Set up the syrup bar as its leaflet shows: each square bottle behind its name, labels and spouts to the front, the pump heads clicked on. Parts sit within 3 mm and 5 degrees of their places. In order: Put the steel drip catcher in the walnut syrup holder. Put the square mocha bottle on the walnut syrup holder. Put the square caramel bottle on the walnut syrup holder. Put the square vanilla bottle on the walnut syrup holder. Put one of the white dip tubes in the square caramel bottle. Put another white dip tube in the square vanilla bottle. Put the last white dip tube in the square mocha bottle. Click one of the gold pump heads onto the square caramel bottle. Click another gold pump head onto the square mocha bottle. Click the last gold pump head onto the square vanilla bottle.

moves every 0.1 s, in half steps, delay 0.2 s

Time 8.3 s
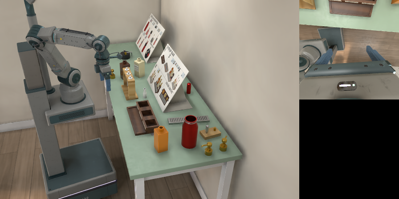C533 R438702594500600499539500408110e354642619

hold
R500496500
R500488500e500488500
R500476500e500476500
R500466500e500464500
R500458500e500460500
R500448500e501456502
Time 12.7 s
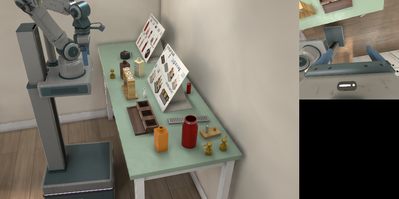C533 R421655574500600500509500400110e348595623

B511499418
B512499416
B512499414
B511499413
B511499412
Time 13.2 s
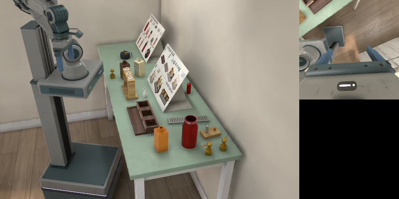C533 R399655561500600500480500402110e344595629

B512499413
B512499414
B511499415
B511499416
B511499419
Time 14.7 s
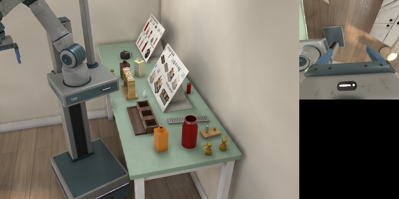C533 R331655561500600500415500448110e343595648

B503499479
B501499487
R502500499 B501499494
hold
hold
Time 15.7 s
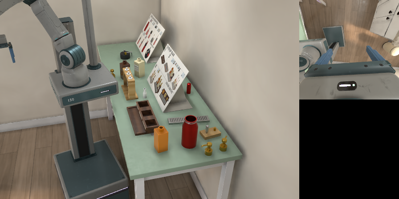C533 R324655565499600500410500456110e344595650

R544512493500494500464
R575518490500490500500
R594524488500486500500
R605528487500486500500
R608528488500486500500e513492486
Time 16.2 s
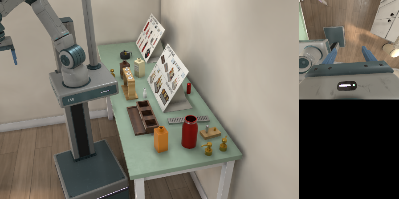C533 R332657563499600500412500453074e346594650

R608528488500484500500
R606530489499484498500
R609530490501484497500
R610530491501486497500
R608530492500486500500e529486466
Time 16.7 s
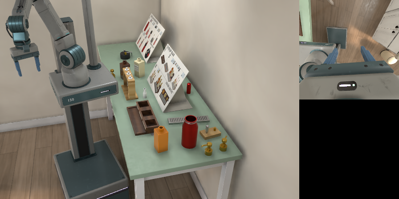C533 R360665560499600500419499441074e351591646

R607530495500484500500
R608530497499484498500
R608530497499486498500
R608532497499486498500
R606532498500484500500
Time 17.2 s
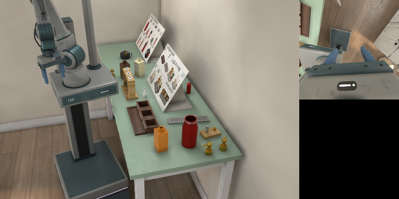C533 R389673558499600500428500430074e361587636

R607532499500484500500
R608532501499486498500
R607534502499486498500
R608534504501484497500
R607534507501484497500
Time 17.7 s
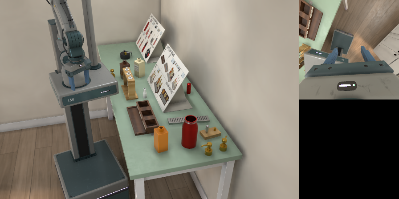C533 R418682558499600500438499421074e384583628

R607534507499484498500e606514498
R606534509499484498500e603520500
R607534511499486498500
R605536515499486498500
R603536516499484498500
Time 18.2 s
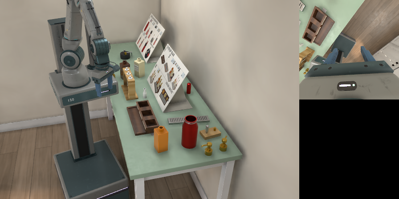C533 R446691559499600500450500413074e412586626

R604536518500484500500
R604538518502486499500
R605538519501486497500e574538502
R601538521499484498500
R601538526499484498500
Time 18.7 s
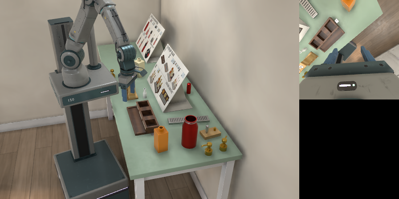C533 R474701564499600500462500407074e434594625

R601538526499486498500
R601538528499486498500
R600540531500484500500e560552505
R597540535502484499500e559556508
R597542538501484497500
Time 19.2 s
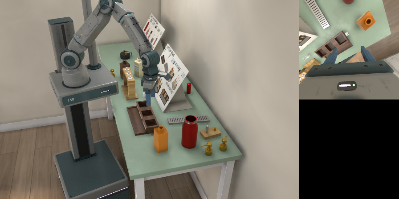C533 R501712570499600500475500403074e451606626

R594542541499486498500
R593542547499486498500
R588542551499484498500
R582544557500484500500
R580546561502486499500
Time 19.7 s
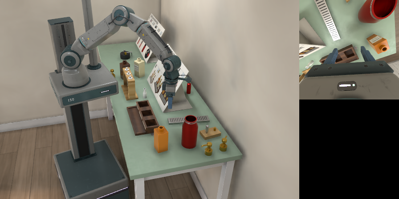C533 R526723580499600500489500401074e466621628

R579548563501486497500e539568521
R576552565499484498500
R571556561499484498500
R556560547502488499500
R536556528502492499500
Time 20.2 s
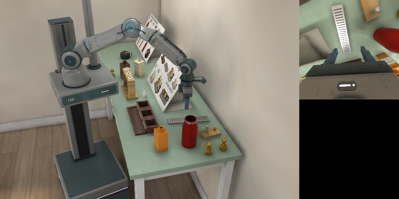C533 R548735596499600500503500400074e477639632

R516538512
R505516504
R500502500499500498500
hold
hold
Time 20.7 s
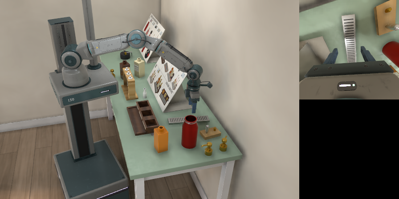C533 R557747603499600500510500400074e482652632

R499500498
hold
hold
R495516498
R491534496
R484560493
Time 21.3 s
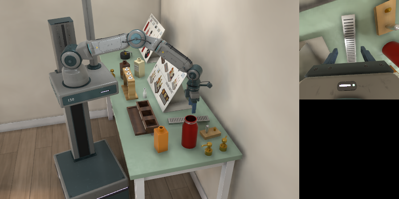C533 R557747603500600500510500400074e481652632

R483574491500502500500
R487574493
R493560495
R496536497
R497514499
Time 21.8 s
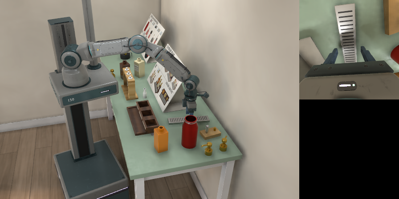C533 R553764602500600500509500400074e483659631

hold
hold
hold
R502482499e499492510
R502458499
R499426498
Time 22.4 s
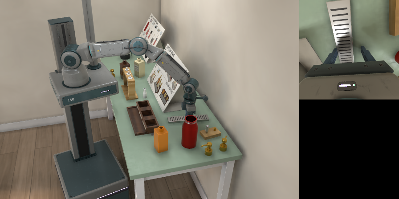C533 R553767602500600500509500400075e484662630

R499410498
R506420506
R511446515
R509474511500498500500
R502494503
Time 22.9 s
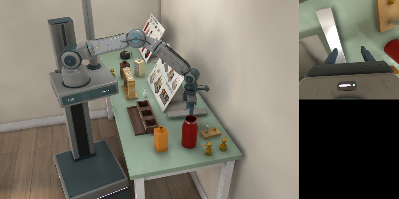C533 R553750602500600500509500400074e481651632

hold
hold
hold
hold
R498514513500496500524
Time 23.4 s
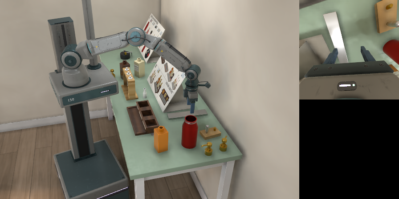C533 R554747604500600500510500400074e481649633

R494530526500492500500
R491554537498490501500
R492572539500490500500
R495578528500492500500
R496566509e509544509
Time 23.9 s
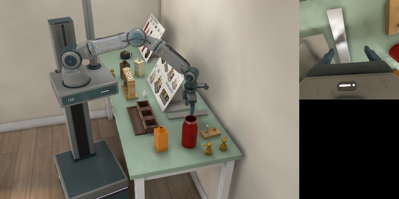C533 R553755609500600500515500401098e481652635

R498540501
R500516500
hold
hold
hold
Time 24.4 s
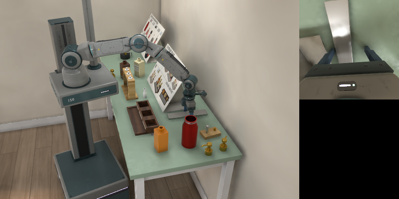C533 R553767612500600500518500402098e483660637

R500500500500500500460
R500500500500500500460
R500500500500500500460
R499500498500500500460
R499500498500500500490
R499500498500500500490
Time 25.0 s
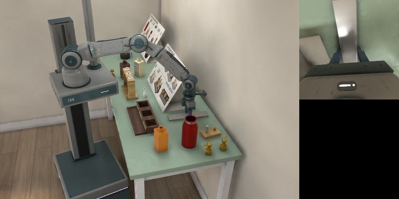C533 R553767612500600500518500402050e483660637

R500496500500500500490
R497478499
R494454497
R480430484500498500500
R459420468500496500500
R439430452500494500500
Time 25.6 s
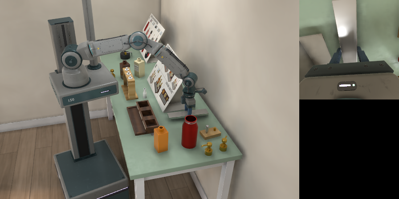C533 R552761611500600500518500402050e483657637

R423452440500494500500
R415472433501494502500e468432472
R412482432501494502500e471444468
R411490431
R411496431500496500500
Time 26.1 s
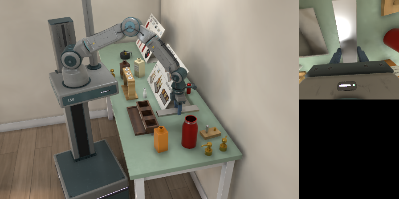C533 R534748597500600500523500403050e475635632

R411500431500494500500
R411502431498494501500
R411502431498496501500e473474451
R411504431500496500500e472478449
R411506431500494500500
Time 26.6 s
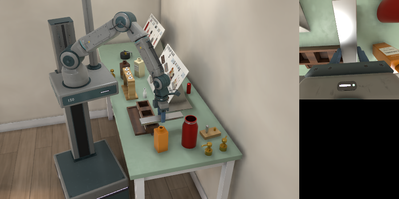C533 R510748579500600500528500404050e467624620

R411506431501494502500
R411510431501496502500
R414516431500496500500
R415526433500496500500
R420536439500494500500
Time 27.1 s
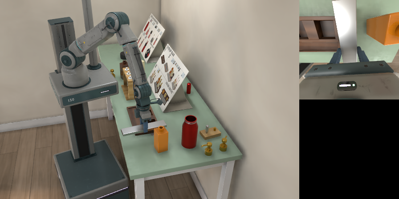C533 R486750561500600500532500405050e458619604

R441548453e487528441
R464554472498498501500
R485538490
R496516497
R499502498
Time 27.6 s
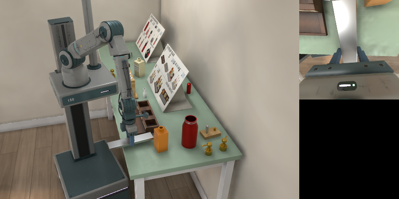C533 R471762549500600500536500407050e453624587

hold
hold
hold
R500510500
R500520500
R500522500
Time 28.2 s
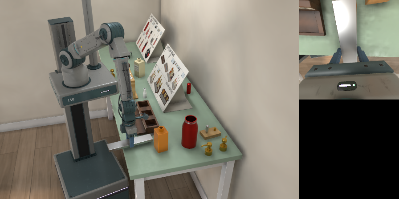C533 R471763549500600500536500407050e453626586

R500516500502498499534
R498510501
hold
hold
R500498500499502498500
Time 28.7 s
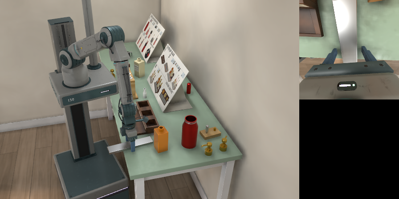C533 R471768549500600500537500407084e454630583

R497498499502502492500
R496496500506500485500
R494492497510500476500
R491490496513500470500
R490490494514500464500
